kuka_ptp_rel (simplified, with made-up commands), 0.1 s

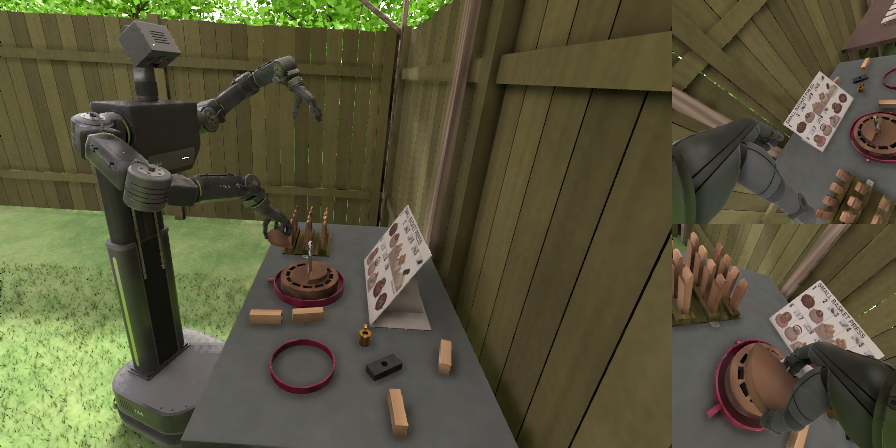R joints 75 22 -97 100 47 -53 49, 492 53 211, -2 -1 -100, 74 67 -2, 54, tips 12 7 104, 20 75 105, 6 70 105, -9 35 47, -18 35 43. L joints 14 112 12 114 104 -71 29, 429 374 560, 0 0 -100, -100 0 0, 81, tips 13 10 103, 18 -89 104, 3 -90 105, -11 -90 102, -24 -88 86. Torso joints 853. Base. Camera 1063 -861 715, -34 86 -39, 92 38 5

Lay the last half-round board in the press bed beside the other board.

R: PTP_REL {A1 -0.89, A2 -3.24, A3 -0.40, A4 -4.08, A5 -1.73, A6 -1.52, A7 4.11}
R: GRIP(38.6)
L: PTP_REL {A1 -0.03, A2 0.07, A3 0.06, A4 0.03, A5 0.04, A6 0.01, A7 0.05}
